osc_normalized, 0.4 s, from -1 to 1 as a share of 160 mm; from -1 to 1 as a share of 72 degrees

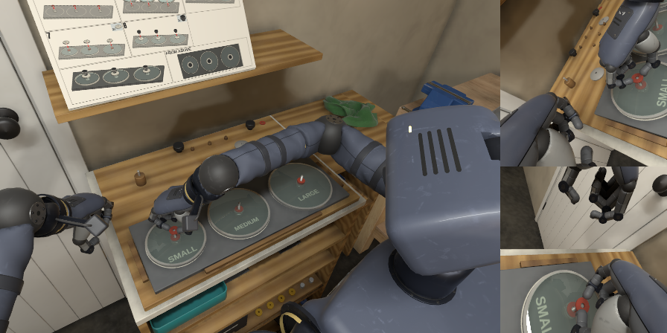R 445 193 67, 0 0 -100, 73 69 0, 7, tips 17 31 107, 18 62 108, 6 45 63, -10 43 56, -22 42 51. L 471 333 121, 0 0 -100, -75 66 0, 14, tips 17 -27 106, 17 -68 108, 7 -43 74, -10 -40 66, -21 -39 60. Base. Camera 11 306 671, 59 -43 -68, -54 -84 5

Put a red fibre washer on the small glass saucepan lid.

[0.001, 0.002, -0.022, 0.000, 0.000, 0.000, 1.00, 0.000, 0.000, 0.000, 0.000, 0.000, 0.000, 0.000, 0.000, 0.000, 0.000, 0.000, 0.000, 0.000, 0.000, 0.000, 0.000, 0.000, 0.000, 0.000, 0.000, 0.000, 0.70, 0.000, 0.000, 0.000, 0.000, 0.000, 0.000, 0.000, 0.000, 0.000, 0.000, 0.000, 0.000, 0.000, 0.000, 0.000, 0.000, 0.000, 0.000]
